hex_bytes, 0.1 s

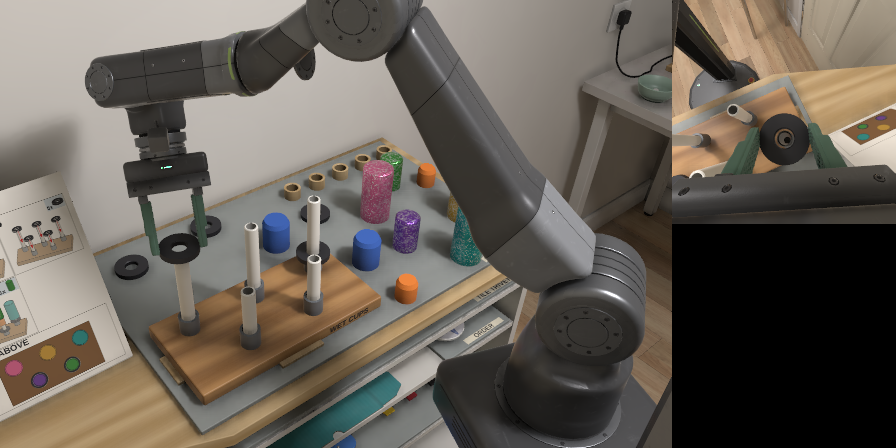R -200 631 756, 17 85 -50, -95 0 -32, 55. Base. Camera 839, 2 62 79, 100 -3 0

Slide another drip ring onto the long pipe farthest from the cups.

7D47FF841800800800973800800800
